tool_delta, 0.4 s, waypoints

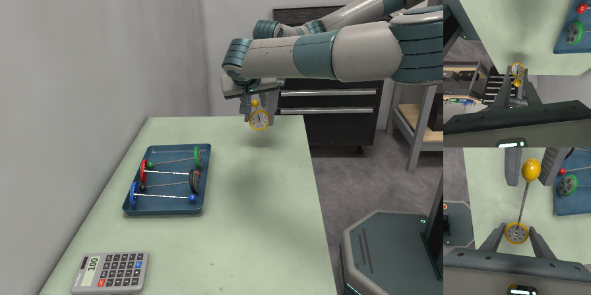R 81 511 997, -12 99 -11, -96 -9 28, 66. L 63 412 901, 14 71 69, -99 15 5, 33. Camera 609, -4 52 85, 100 7 0

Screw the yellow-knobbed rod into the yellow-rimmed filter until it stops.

R500500499499500500490 L500499500500500392500
